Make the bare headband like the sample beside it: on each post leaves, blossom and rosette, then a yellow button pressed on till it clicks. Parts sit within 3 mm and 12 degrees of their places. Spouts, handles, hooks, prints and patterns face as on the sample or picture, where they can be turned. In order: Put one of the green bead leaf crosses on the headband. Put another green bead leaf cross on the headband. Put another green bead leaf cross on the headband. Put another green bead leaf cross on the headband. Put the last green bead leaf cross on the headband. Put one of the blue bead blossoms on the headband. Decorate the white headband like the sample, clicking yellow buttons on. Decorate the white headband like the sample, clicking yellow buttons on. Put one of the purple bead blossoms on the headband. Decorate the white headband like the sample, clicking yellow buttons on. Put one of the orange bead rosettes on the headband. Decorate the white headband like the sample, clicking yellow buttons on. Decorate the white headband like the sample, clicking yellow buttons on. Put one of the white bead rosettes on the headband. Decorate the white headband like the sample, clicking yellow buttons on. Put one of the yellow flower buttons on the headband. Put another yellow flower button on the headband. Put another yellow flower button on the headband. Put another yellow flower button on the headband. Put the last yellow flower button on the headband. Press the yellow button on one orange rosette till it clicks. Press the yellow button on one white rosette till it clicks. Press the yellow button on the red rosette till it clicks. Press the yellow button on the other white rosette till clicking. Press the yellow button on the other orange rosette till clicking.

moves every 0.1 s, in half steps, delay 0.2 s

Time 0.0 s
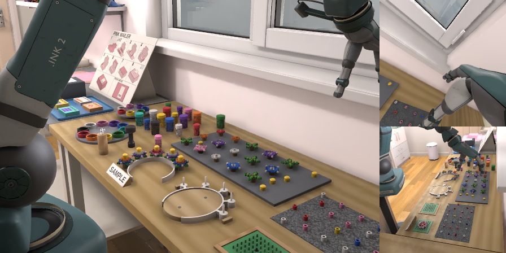C520 R582547432500600500594500535096t515488623i521606624m504606625e474483388

hold
Rm500498500
Ri498500500m500481499
Ri496500500m500456485
Ri495500500m501444462
Ri496500500m502456456
Rm502480467
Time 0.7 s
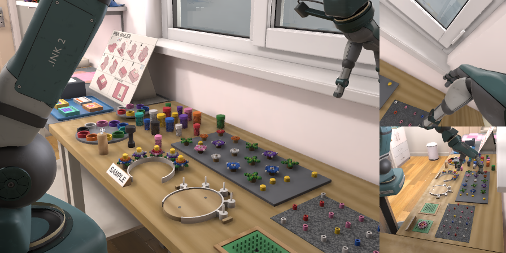C520 R582547432500600500594500535082t515488623i518606624m504564611e474483388

Rm501495485
Rm501498493
Rm500500495
hold
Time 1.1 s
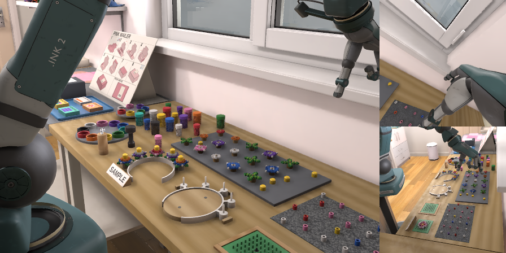C520 R582546432500600500594500535072t515488623i516605624m506544578e474483388

hold
Re502492501
R500502500
Re502482501
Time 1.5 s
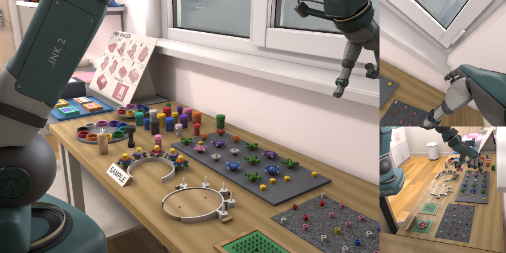C520 R582547432500600500594500535072t515488623i516605624m506544575e474483388

Re504480501
Re504474501
Re504476501
Re506472502
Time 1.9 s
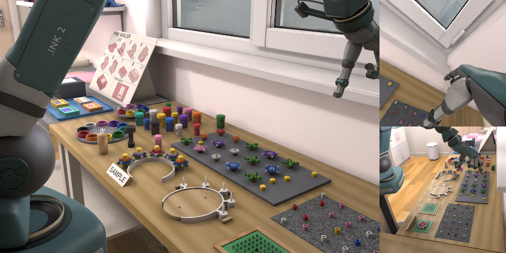C520 R582547432500600500594500535072t515488623i516605624m506544574e474480388

Re506470502
Re507466504
Re510466503
Re510464503
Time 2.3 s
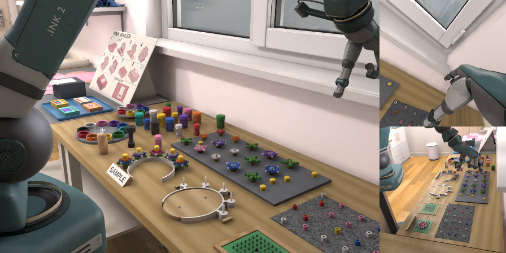C520 R582547432500600500594500535072t515488623i516605624m506544574e475475389

Re510464503
Re512464505
Re512464505
Re513464506
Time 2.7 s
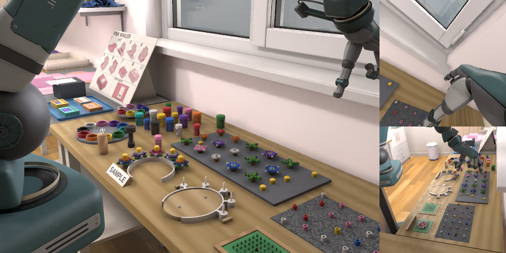C520 R582547432500600500594500535072t515488623i516605624m506544574e477467389

Re515464504
Re515464504
Re516466506
Re516466506
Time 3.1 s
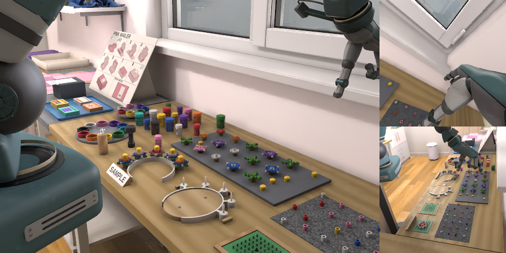C520 R582547432500600500594500535072t515488623i516605624m506544574e480460390

Re516468506
Re516468506
Re516468506
Re518468507
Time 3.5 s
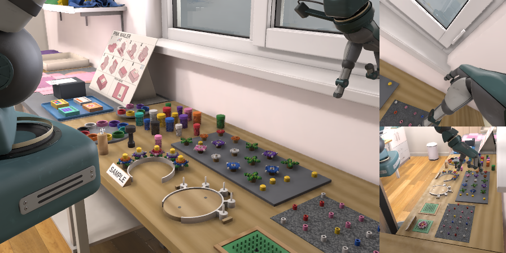C520 R582547432500600500594500535072t515488623i516605624m506544574e483453392

Re518470507
Re518472507
R500500500e518472507
Re516476506
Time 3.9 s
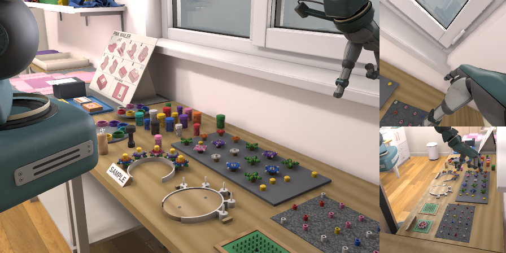C520 R582547432500600500594500535072t515488623i516605624m506544574e486446393

Re512482505
Re509486502
Re507486504
R500498500
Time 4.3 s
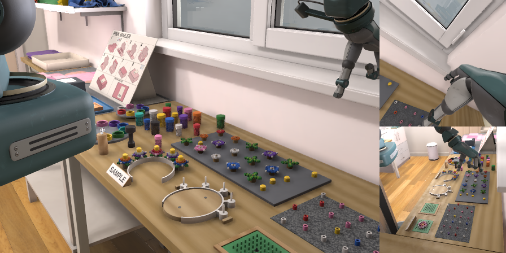C520 R582547432500600500594500535072t515488623i516605624m506544574e490442394

Re504492501
hold
hold
hold
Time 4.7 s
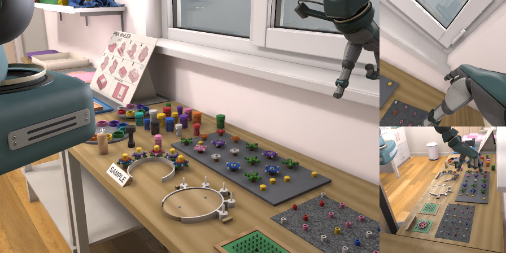C520 R582547432500600500594500535072t515488623i516605624m506544574e491440395

hold
R485508503500498500500t500508501i500487501
R467518508500496500500t500512501i500483501
R445534516500494500500t500513501i500485501
R427546522500492500500t500513500i500487500
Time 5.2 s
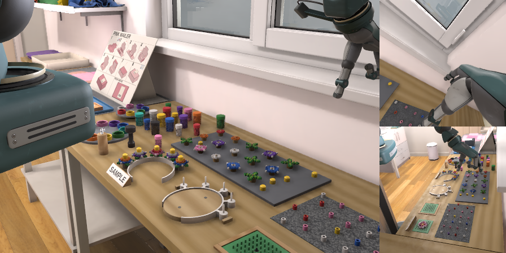C520 R581547432500600500594500535069t515489623i516603625m506544574e491439395

R414556524500490500500t500512500i500487500
R410558526500488500500t500513500i500488500
R407560526500488500500t500512500i500495500
R407560526500486500500t500511500i500495500
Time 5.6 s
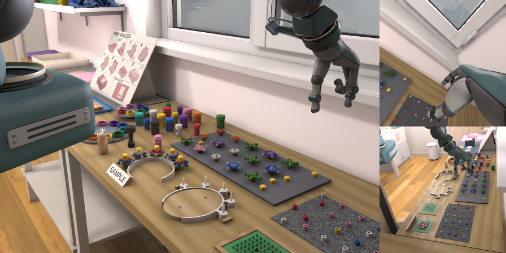C520 R565558436500600500591500541040t515507624i516580625m506544574e488438398

R407560526499486502500t500503500i500495500
R407558526499486502500t501515498i502481497m500500497
R407558529502486501500t500501500i500498500m500499500
R407558529500484500500t501518496i501485496m500500498
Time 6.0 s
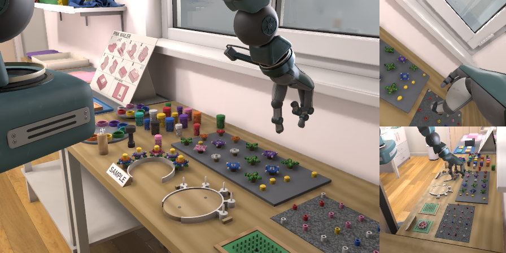C520 R548569441500600500587500549026t515518624i516574625m506544574e487439403

R411558527500484500500t499496501i498509502m500500502
R417552524500484500500i499507501m500500501
R436540519500488500500
R456526515500490500500
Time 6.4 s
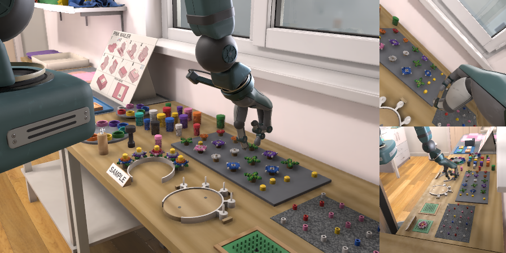C520 R530580446501600500581500558009t516529623i516563623m506544573e488444411

R477514509
R490504505
hold
hold
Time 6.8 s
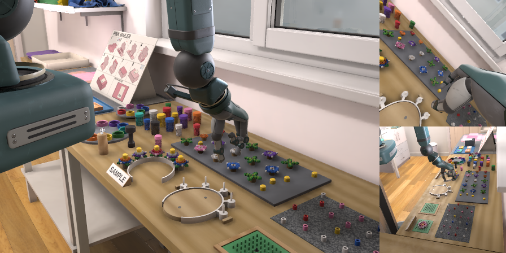C520 R520587448501600500577500564023t515521625i515573625m506543574e488448416

hold
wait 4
R512502510t501502500i500498500
R529506522502502501500
R548510536502504501500
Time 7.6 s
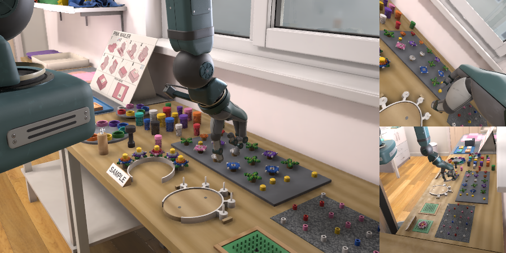C520 R520587449500600500577500564023t515520625i515573625m506543574e487448417

R564512549502504501500t500501500
R574512558502504501500
R582512561503506503500
R583514563503506503500
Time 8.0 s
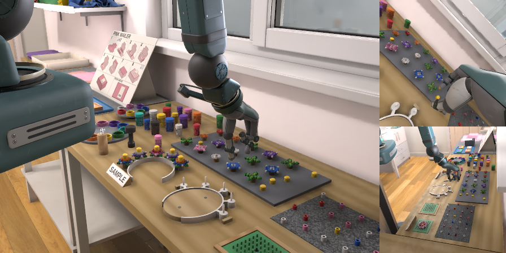C520 R529589456499600501578500563020t515522625i516571625m506543574e490451418

R582516561
R582516561503504500500
R582520561504506501500
R576532556
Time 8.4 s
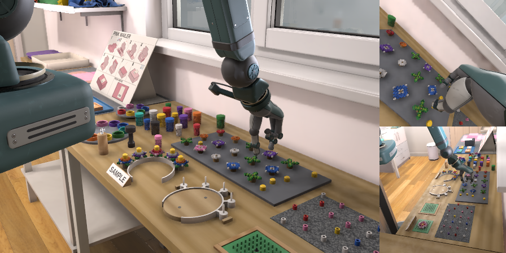C520 R545592468497600502580501560020t515522625i516571625m506543574e495460422

R565544550503504500500
R545550533
R524550518
R509540505
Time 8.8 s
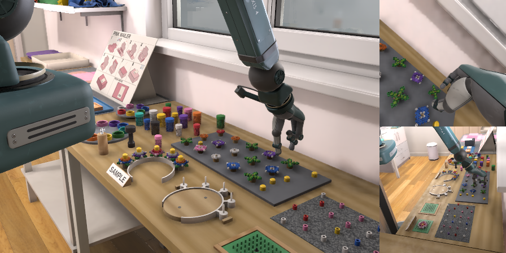C520 R561598480496600504582501557020t515522625i516571625m506543574e500475425

R502528501
R500514500
hold
hold
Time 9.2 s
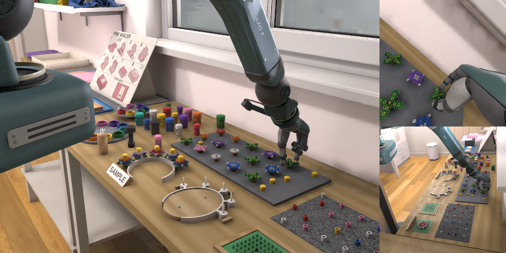C520 R564606483497600504582500557020t515522625i516571625m506543574e502484427

R500500500
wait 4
R498500499t500505500i500495500
R500500497
Rt500501500i500499500
Rt500503499i500498499m500500499
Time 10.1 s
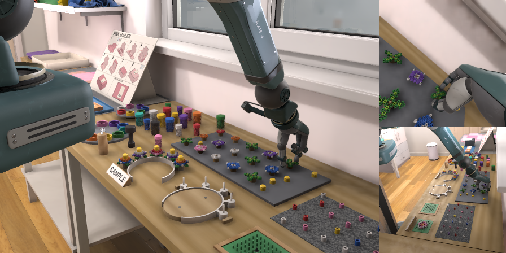C520 R564607483497600504582500557019t515523625i516571625m506543574e502485427

Rt500501500i500499500m500501500
Rm500501500
Rm500500501
Ri499499500
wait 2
Rt500502500i500499500m500500499
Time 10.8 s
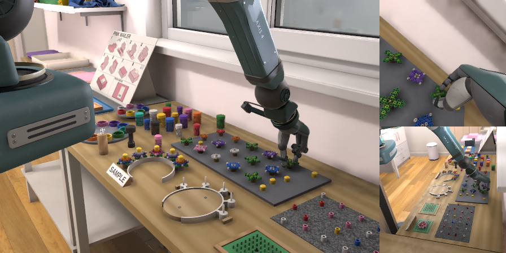C520 R564607482497600504582500557013t515527625i515567625m506544575e502485427

hold
Ri500499500
Rt499500500i500499500
Rm500500501
hold
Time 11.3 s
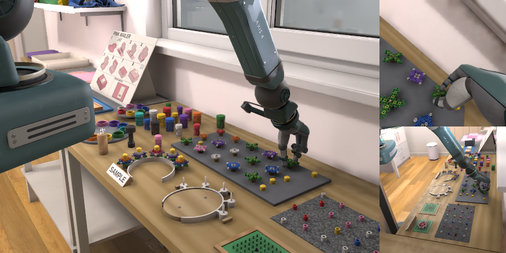C520 R564607482497600504582500557011t516529625i515566625m506543574e502485427

hold
hold
hold
hold
hold
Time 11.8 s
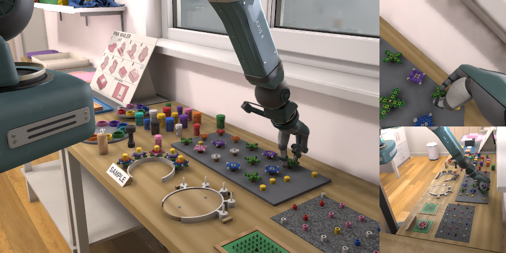C520 R564607482497600504582500557012t515528625i515566625m506543575e502485427

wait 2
R500492500
R498484499
R497474497
R488470492
R467468477
R441470461
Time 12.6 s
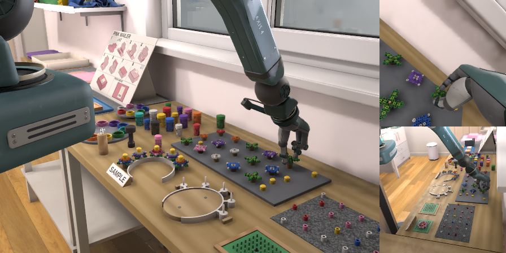C520 R564604482497600504582500557012t515528625i515566625m506543575e502482427

R423480448500498500500
R416492442
R411500438499498502500
R411500438499498502500
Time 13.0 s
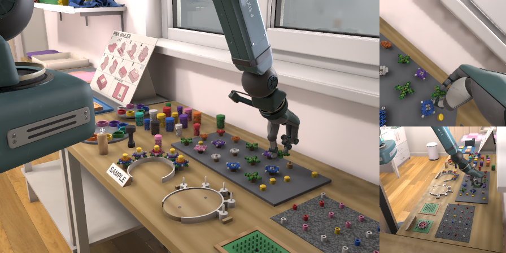C520 R553598475497600505582499557012t515528625i515566625m506543575e499470425

R408500438
R410502439499498502500
R414506443499498502500
R423512448
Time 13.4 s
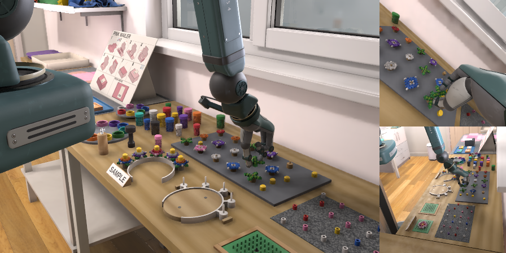C520 R535598462497600505581500558012t515528625i515566625m506543575e495462423

R444518463500498500500
R467522477
R486516491
R495508496
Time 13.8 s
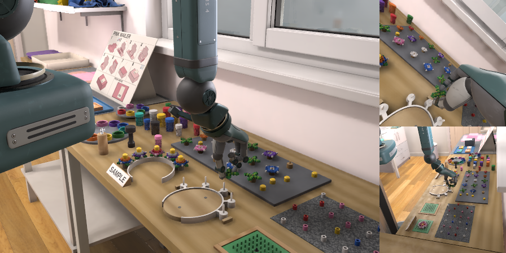C520 R520600452497600505580500559012t515528625i515566625m506543575e493460423

hold
hold
hold
hold
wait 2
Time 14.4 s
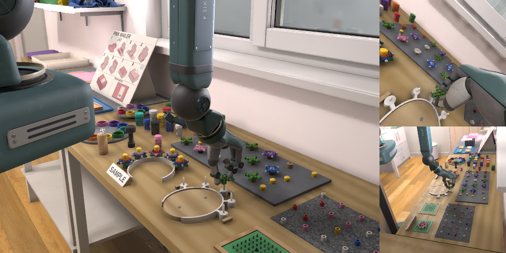C520 R518602450497600504580500560012t515528625i515566625m506543575e494462424

hold
R499502502
R499506502
hold
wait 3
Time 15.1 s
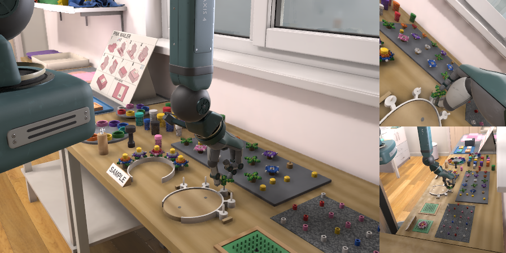C520 R518603451497600504580500560012t515528625i515566625m506543575e494463424

hold
hold
hold
R501500498
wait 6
R500502500
R500504500
R500506500
R500506500
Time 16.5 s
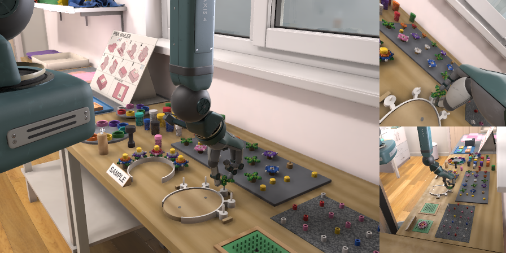C520 R518603450497600504580500560012t515528625i515566625m506543575e495463424

hold
hold
hold
R500502500
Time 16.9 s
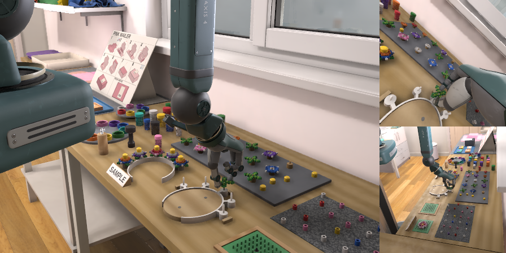C520 R518604451497600504580500560012t515528625i515566625m506543575e495464424

hold
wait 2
R498504499
R498510499
R500510500502502501500
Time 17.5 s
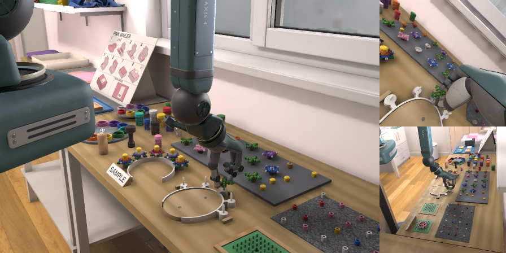C520 R518604451497600504580500560012t515528625i515566625m506543575e495464425

R500506500503504503500
R501502498505508504500
R501500498506512505500
R501500498506512505500
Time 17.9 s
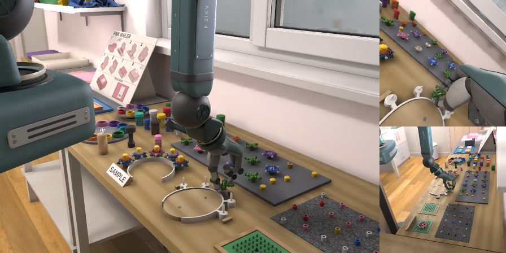C520 R518606451496600505581500558012t515528625i515566625m506543575e496466425

R500500497505510504500
hold
hold
hold
